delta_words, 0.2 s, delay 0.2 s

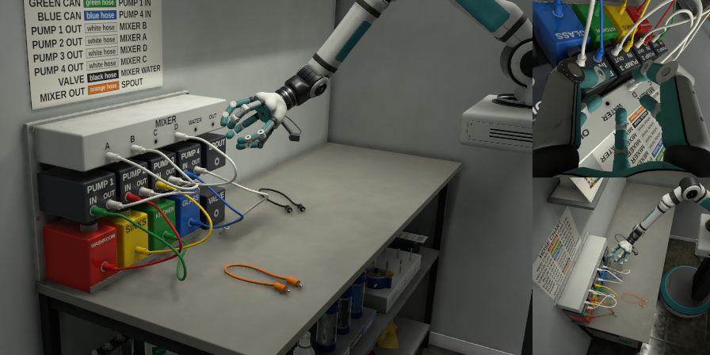R -68 347 1520, -77 49 -42, -45 -87 -19, 56, tips 0 -36 147, 34 -11 147, 21 29 147, -21 29 147, -34 -11 146. Base. Camera 641, 1 29 96, 100 -3 0

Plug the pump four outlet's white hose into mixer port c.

R down 35 away 40 tipaway 24 ccw 19 tipleft 3 close 1t500501500i500500500m500499500r500500500l500499500 B500500500
